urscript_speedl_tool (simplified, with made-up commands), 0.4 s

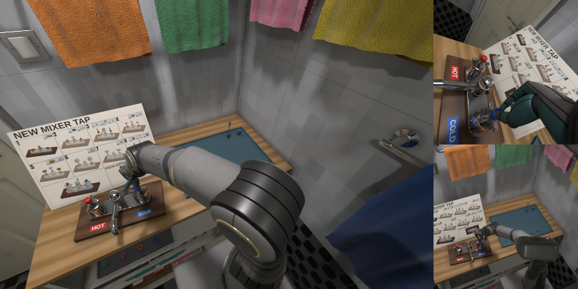R -275 497 328, 0 100 -1, -84 0 54, 0, tips 14 32 104, 14 48 105, 6 37 58. Base. Camera 623, 0 69 72, 100 0 0

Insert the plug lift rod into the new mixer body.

speedl(in_tool([-0.199, -0.029, -0.057, -0.02, -0.01, 0.42]), a=5)
rq_move(203)
set_thumb([-0.002, -0.006, 0.000])
set_index([-0.002, 0.004, -0.001])
set_middle([0.000, 0.000, 0.005])
set_base([0.000, 0.000, 0.000])
